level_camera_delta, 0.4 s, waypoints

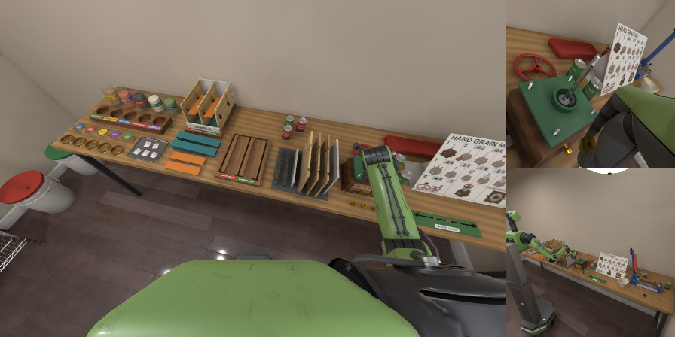R 490 628 348, 1 100 -3, 97 -1 25, 9, tips 15 29 124, 16 62 125, 6 45 62, -10 44 55. Base. Head 0 58. Camera 803, 0 85 53, 100 0 0

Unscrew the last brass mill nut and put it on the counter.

R462598467502461502491t501512497i501489497m500500500r500500500 B500500500
